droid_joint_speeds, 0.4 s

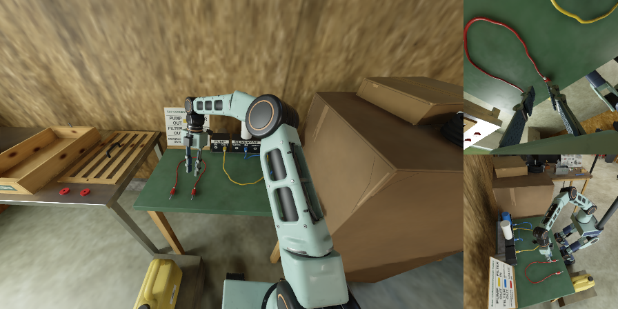R joints -9 51 40 67 -14 79 -113, 485 343 106, -29 12 -95, -40 -91 0, 32. Torso joints 250. Base. Head 3 41. Camera 5 139 615, 76 4 -65, 6 -100 0

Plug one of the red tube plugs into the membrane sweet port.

[-0.60, 0.42, 0.07, -0.72, -0.34, 0.50, -0.72, 0.77, 0.000, 0.000, 0.000, 0.000, 0.00, 0.00]
